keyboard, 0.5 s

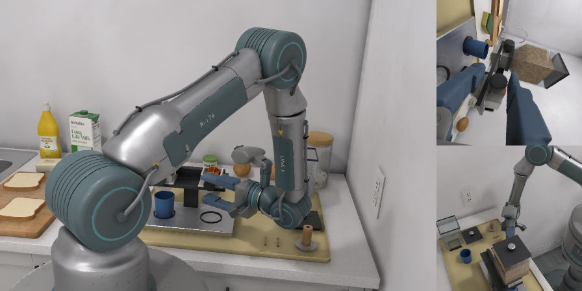R -11 502 1075, -80 0 60, 0 -100 0, 46. Camera 670, 1 35 94, 100 -3 0

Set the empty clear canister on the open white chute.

> d9 r2 s5
